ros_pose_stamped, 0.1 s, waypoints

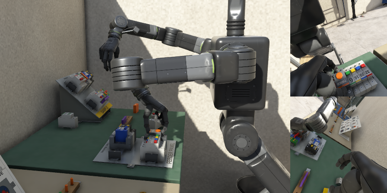R 521 -165 284, 0 0 -100, 18 98 0, 52, tips 15 13 124, 24 80 126, 6 80 125, -10 40 66, -21 39 60. L 280 104 87, 0 34 -94, 100 -2 0, 25, tips 14 -19 124, 14 -73 125, 7 -45 63, -10 -43 56, -22 -42 51. Base. Camera 160 1099 458, 16 -96 -23, -99 -16 1
right_pose: {position: {x: 0.5214, y: -0.1651, z: 0.2835}, orientation: {x: -0.089, y: -0.996, z: -0.002, w: 0.000}}
right_gripper: {position: 0.0519}
right_thumb: {thumb_x: 0.0150, thumb_y: 0.0131, thumb_z: 0.1244}
right_index: {index_x: 0.0236, index_y: 0.0799, index_z: 0.1255}
right_middle: {middle_x: 0.0060, middle_y: 0.0801, middle_z: 0.1253}
right_ring: {ring_x: -0.0096, ring_y: 0.0399, ring_z: 0.0663}
right_little: {little_x: -0.0214, little_y: 0.0388, little_z: 0.0597}
left_pose: {position: {x: 0.2799, y: 0.1041, z: 0.0874}, orientation: {x: -0.703, y: -0.691, z: -0.120, w: 0.121}}
left_gripper: {position: 0.0251}
left_thumb: {thumb_x: 0.0141, thumb_y: -0.0191, thumb_z: 0.1242}
left_index: {index_x: 0.0144, index_y: -0.0732, index_z: 0.1251}
left_middle: {middle_x: 0.0066, middle_y: -0.0451, middle_z: 0.0628}
left_ring: {ring_x: -0.0100, ring_y: -0.0429, ring_z: 0.0556}
left_little: {little_x: -0.0218, little_y: -0.0420, little_z: 0.0512}
base: {forward: 0.0000, left: 0.0000, turn_left: 0.000}

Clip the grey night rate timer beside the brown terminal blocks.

right_pose: {position: {x: 0.5208, y: -0.1647, z: 0.2839}, orientation: {x: -0.086, y: -0.996, z: -0.002, w: 0.000}}
right_gripper: {position: 0.0520}
right_thumb: {thumb_x: 0.0150, thumb_y: 0.0123, thumb_z: 0.1244}
right_index: {index_x: 0.0236, index_y: 0.0801, index_z: 0.1256}
right_middle: {middle_x: 0.0060, middle_y: 0.0802, middle_z: 0.1252}
right_ring: {ring_x: -0.0097, ring_y: 0.0400, ring_z: 0.0656}
right_little: {little_x: -0.0213, little_y: 0.0387, little_z: 0.0597}
left_pose: {position: {x: 0.2799, y: 0.1049, z: 0.0695}, orientation: {x: -0.703, y: -0.692, z: -0.116, w: 0.117}}
left_gripper: {position: 0.0107}
left_thumb: {thumb_x: 0.0167, thumb_y: -0.0405, thumb_z: 0.1193}
left_index: {index_x: 0.0172, index_y: -0.0532, index_z: 0.1202}
left_middle: {middle_x: 0.0066, middle_y: -0.0451, middle_z: 0.0627}
left_ring: {ring_x: -0.0102, ring_y: -0.0428, ring_z: 0.0556}
left_little: {little_x: -0.0212, little_y: -0.0412, little_z: 0.0519}
base: {forward: -0.0001, left: -0.0003, turn_left: -0.001}
